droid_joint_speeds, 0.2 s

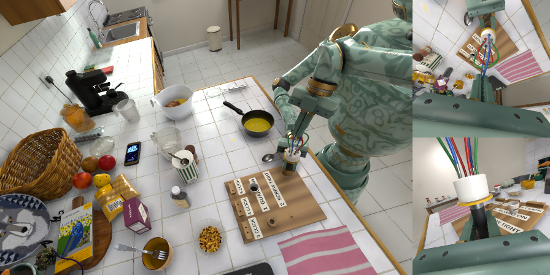R joints 51 21 -82 103 -36 -28 -84, 467 126 75, 57 82 0, 82 -57 0, 23. L joints 140 25 -111 106 135 -103 138, 479 130 287, 38 21 -90, -53 85 -2, 3. Torso joints 341. Base. Camera 761 453 736, -3 -66 -75, -96 22 -16

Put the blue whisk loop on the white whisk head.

[0.00, 0.00, 0.00, 0.00, 0.00, 0.00, 0.00, 1.00, -0.03, -0.01, -0.01, 0.02, -0.05, 0.03, 0.02, 0.97, 0.000, 0.000, 0.000, 0.00]
